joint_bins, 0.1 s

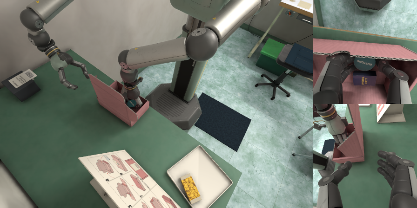R joints 81 28 -102 35 -69 55 101, 656 -212 944, -7 73 -68, 100 4 -5, 61, tips 0 -40 145, 23 38 146, 0 38 146, -23 39 146. L joints 81 1 -115 70 -63 -1 75, 524 -14 801, 0 0 -100, -6 100 0, 46, tips 0 32 145, 23 -19 146, 0 -32 146, -23 -24 146. Torso joints 796. Base. Camera 867 364 1577, -46 -30 -84, -63 78 7

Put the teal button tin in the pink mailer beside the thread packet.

128 128 128 128 128 128 128 123 128 128 128 128 128 128 128 128 128 128 128 128 128 128 128 128 128 128 128 95 128 137 130 128 123 129 128 123 129 128 122 130 128 128 128 128
